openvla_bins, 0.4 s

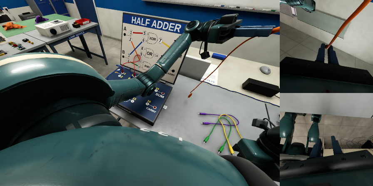R 303 238 296, -8 85 51, 98 18 -14, 30. L 342 -168 274, 58 42 -70, 80 -47 38, 11. Base. Head 45 50. Camera 535, 0 -64 -77

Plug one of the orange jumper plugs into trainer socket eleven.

128 128 128 128 128 128 69 128 128 128 128 128 128 0 116 163 177 128 128
